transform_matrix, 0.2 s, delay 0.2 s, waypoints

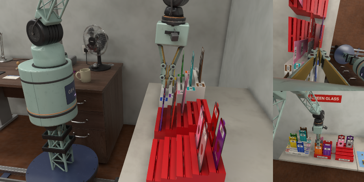R 702 -256 189, -6 0 -100, -100 -1 6, 1. Base. Camera 730 -1137 535, -16 90 -40, 99 17 0
matrix: 0.007 -0.998 -0.058 0.702 -1.000 -0.007 -0.002 -0.256 0.002 0.058 -0.998 0.189; gripper: 0.001
base: 0.000 0.000 0.000

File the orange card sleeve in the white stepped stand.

matrix: 0.009 -0.999 -0.041 0.706 -1.000 -0.009 -0.002 -0.256 0.001 0.041 -0.999 0.240; gripper: 0.000
